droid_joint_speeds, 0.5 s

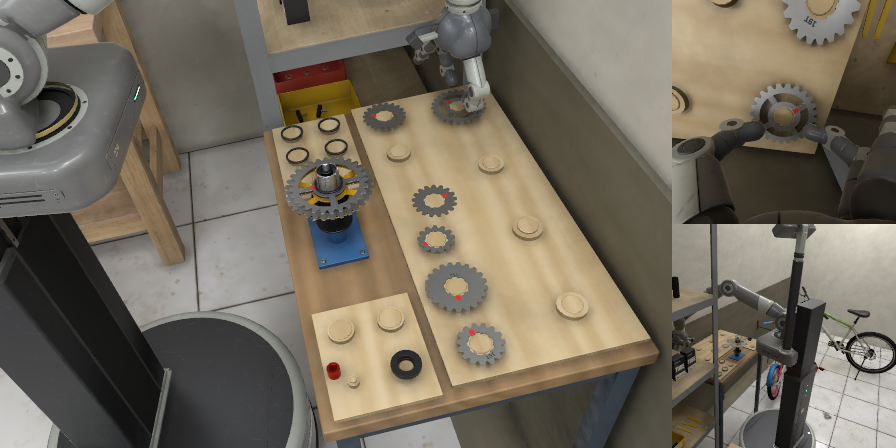R joints -19 63 15 69 -33 58 -85, 663 317 847, 0 0 -100, -29 96 0, 47, tips 0 -36 158, 30 125 157, 0 34 160, -30 124 157. Torso joints 822. Base. Camera 507 -669 1567, -8 68 -73, 99 0 -11

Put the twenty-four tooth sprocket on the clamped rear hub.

[-0.01, 0.09, -0.01, -0.04, 0.00, -0.06, 0.01, 0.69, 0.000, 0.000, 0.000, 0.000, 0.000, 0.000, 0.000, 0.000, 0.000, 0.000, 0.000, 0.000, 0.000, 0.000, 0.000, 0.000]
